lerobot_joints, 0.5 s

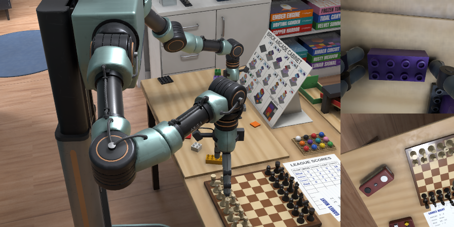R joints -4 72 133 74 -99 -49, 350 -359 325, 0 0 -100, 0 100 0, 126, tips 0 -75 146, 12 74 147, -12 74 147. L joints 27 31 40 29 -72 82, 484 536 30, 0 0 -100, 29 -96 0, 74, tips 0 46 145, 12 -45 147, -12 -45 147. Torso joints 767. Base. Camera 232 -1289 1107, -2 84 -54, 100 0 -3
{"right_j1.pos": -3.5, "right_j2.pos": 72.1, "right_j3.pos": 133.0, "right_j4.pos": 74.4, "right_j5.pos": -99.4, "right_j6.pos": -48.8, "right_grip.pos": 100, "right_thumb_x.pos": 0.0, "right_thumb_y.pos": -74.9, "right_thumb_z.pos": 145.6, "right_index_x.pos": 11.5, "right_index_y.pos": 73.6, "right_index_z.pos": 146.7, "right_middle_x.pos": -11.5, "right_middle_y.pos": 73.6, "right_middle_z.pos": 146.7, "left_j1.pos": 26.9, "left_j2.pos": 30.9, "left_j3.pos": 39.7, "left_j4.pos": 28.8, "left_j5.pos": -72.5, "left_j6.pos": 82.2, "left_grip.pos": 59, "left_thumb_x.pos": 0.0, "left_thumb_y.pos": 46.0, "left_thumb_z.pos": 145.5, "left_index_x.pos": 11.5, "left_index_y.pos": -45.3, "left_index_z.pos": 146.8, "left_middle_x.pos": -11.5, "left_middle_y.pos": -45.2, "left_middle_z.pos": 146.6, "t1.pos": 767.5, "forward.pos": 0.0, "left.pos": 0.0, "turn_left.pos": 0.0}

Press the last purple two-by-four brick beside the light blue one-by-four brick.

{"right_j1.pos": -3.5, "right_j2.pos": 72.1, "right_j3.pos": 133.0, "right_j4.pos": 74.4, "right_j5.pos": -99.5, "right_j6.pos": -48.8, "right_grip.pos": 100, "right_thumb_x.pos": 0.0, "right_thumb_y.pos": -74.9, "right_thumb_z.pos": 145.6, "right_index_x.pos": 11.5, "right_index_y.pos": 73.6, "right_index_z.pos": 146.8, "right_middle_x.pos": -11.5, "right_middle_y.pos": 73.6, "right_middle_z.pos": 146.8, "left_j1.pos": 26.8, "left_j2.pos": 30.9, "left_j3.pos": 39.8, "left_j4.pos": 28.8, "left_j5.pos": -72.5, "left_j6.pos": 82.2, "left_grip.pos": 46, "left_thumb_x.pos": 0.0, "left_thumb_y.pos": 36.9, "left_thumb_z.pos": 135.1, "left_index_x.pos": 11.5, "left_index_y.pos": -36.8, "left_index_z.pos": 136.3, "left_middle_x.pos": -11.5, "left_middle_y.pos": -36.7, "left_middle_z.pos": 136.1, "t1.pos": 767.5, "forward.pos": 0.1, "left.pos": 0.0, "turn_left.pos": 0.0}
